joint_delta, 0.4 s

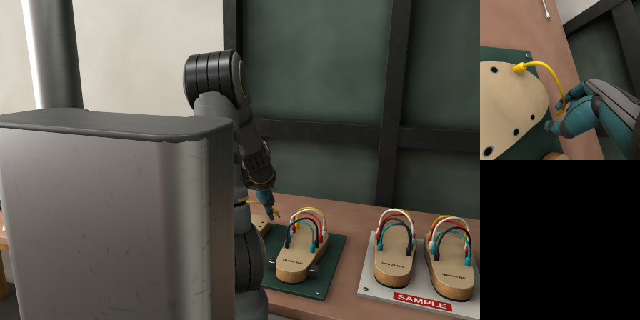R joints -43 13 -30 119 -20 11 8, 506 82 56, 10 -27 -96, 94 35 0, 14, tips 13 21 104, 13 58 105, 5 37 62. Torso joints 428. Base. Camera -408 -228 454, 89 39 -26, 40 -92 -1

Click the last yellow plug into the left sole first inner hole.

R547463533481531546439501t500500500i499500500m500500500 B500500500
